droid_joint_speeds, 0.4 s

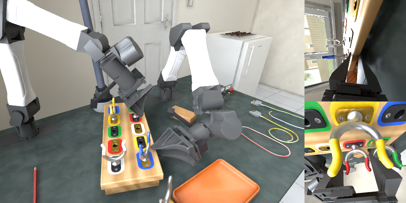R joints 58 5 108 32 75 -19, 244 52 863, 7 60 -80, -99 13 1, 75. L joints 15 33 105 10 23 30, 407 35 818, -4 -94 -34, 9 33 -94, 23. Camera 743 -172 1191, -76 44 -48, 50 87 1

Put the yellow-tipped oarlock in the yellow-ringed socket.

[-0.01, -0.16, -0.14, 0.37, 0.03, 0.05, 0.00, 0.00, 0.00, 0.00, 0.00, 0.00, 0.00, 0.82]
